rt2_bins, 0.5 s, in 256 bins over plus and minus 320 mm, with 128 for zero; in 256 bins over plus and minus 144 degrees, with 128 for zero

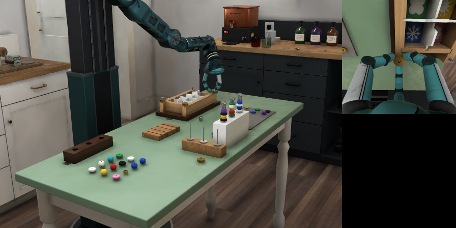R 253 480 80, 0 0 -100, -89 46 0, 22, tips 0 -19 152, 17 10 151, -17 10 151. Base. Camera 1353 -1413 644, -56 77 -30, 81 58 -2

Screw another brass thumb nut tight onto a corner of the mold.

0 128 128 128 128 128 170 214 128 128 128 128 128 128 128 128 128 128 128 128
